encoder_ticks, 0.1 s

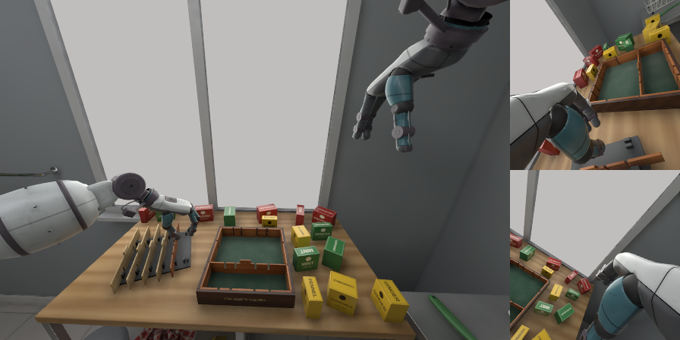R joints 19 133 35 114 -68 63 -132, 609 -252 1386, 0 0 -100, 100 0 0, 119, tips 21 -14 152, 30 130 154, 6 130 155. L joints 101 65 -73 102 101 -57 -26, 731 287 1011, 4 -5 -100, -54 84 -6, 26, tips 22 -35 153, 30 -81 154, 6 -81 154. Torso joints 446. Base. Head 2 20. Camera 225 4 1444, 94 4 -34, 4 -100 0
2261,3563,2445,3349,1270,2763,542,119,21,-14,152,30,130,154,6,130,155,3200,2789,1216,3203,3195,1404,1747,26,22,-35,153,30,-81,154,6,-81,154,446,0,0,2048,2073,2272

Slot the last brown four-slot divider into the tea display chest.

2262,3563,2445,3348,1271,2764,541,119,21,-14,152,30,130,154,6,130,155,3197,2772,1227,3095,3312,1324,1520,25,22,-35,153,30,-81,154,6,-81,154,446,0,0,2048,2073,2272
